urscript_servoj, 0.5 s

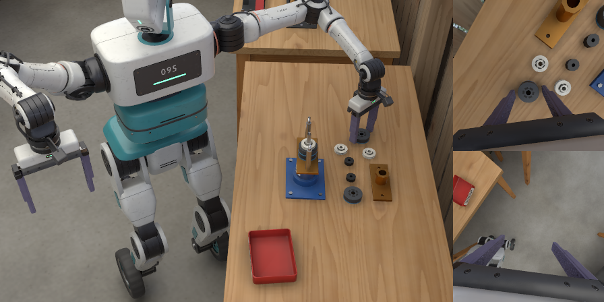R joints -31 138 40 66 127 -104 10, 472 -407 1193, 0 0 -100, 0 -100 0, 128. L joints 95 95 -107 94 -91 78 12, 337 578 842, 0 0 -100, 23 -97 0, 72. Torso joints 347. Camera 1532 -491 2301, -64 31 -70, 45 89 -2
servoj([-0.5399, 2.4024, 0.7055, 1.1533, 2.2196, -1.8151, 0.1710]) # right
rq_move(0) # right
servoj([1.6500, 1.6549, -1.8656, 1.6325, -1.5932, 1.3528, 0.2163]) # left
rq_move(112) # left
set_torso([0.347])

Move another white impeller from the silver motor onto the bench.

servoj([1.7230, 1.6325, -1.6867, 1.7840, -1.5748, 1.6058, 0.3871]) # left
rq_move(140) # left
